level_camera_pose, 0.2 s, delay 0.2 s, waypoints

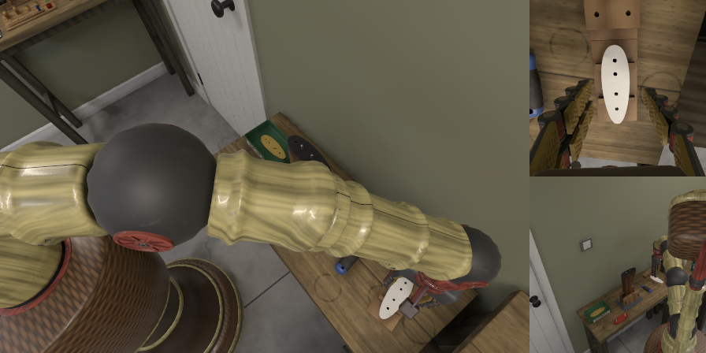R 223 718 109, 0 100 0, 73 0 -68, 60. Base. Camera 813, -12 86 51, 99 13 0
R556679277500600500573500432060 B500500500

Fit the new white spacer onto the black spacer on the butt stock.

R556681277501600500574499433060
